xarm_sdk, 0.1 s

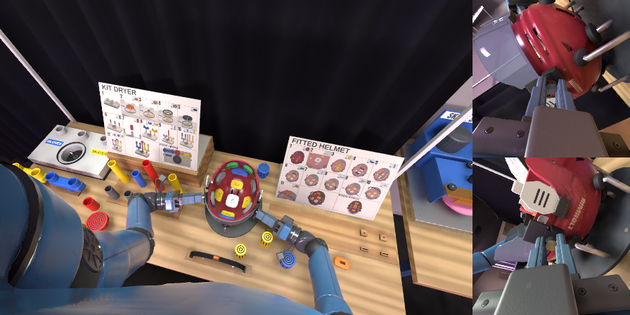R 424 6 126, 35 94 -5, 49 -23 -84, 17. L 426 249 142, 38 -92 -8, 61 31 -73, 17. Base. Head 14 56. Camera 99 18 970, 54 14 -83, 25 -97 0
right.set_servo_cartesian([423.8, 6.1, 126.1, -93.6, -32.9, -18.5])
right.set_gripper_position(157)
left.set_servo_cartesian([425.9, 249.0, 141.8, -96.0, 42.8, -161.7])
left.set_gripper_position(156)
base.move(0.0, 0.0, 0.0)
head.move(14.3, 55.9)

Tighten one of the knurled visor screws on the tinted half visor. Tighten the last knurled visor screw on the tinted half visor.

right.set_servo_cartesian([424.7, 6.2, 126.1, -93.3, -7.6, -20.4])
right.set_gripper_position(0)
left.set_servo_cartesian([425.5, 248.9, 142.0, -101.9, 68.2, -168.8])
left.set_gripper_position(0)
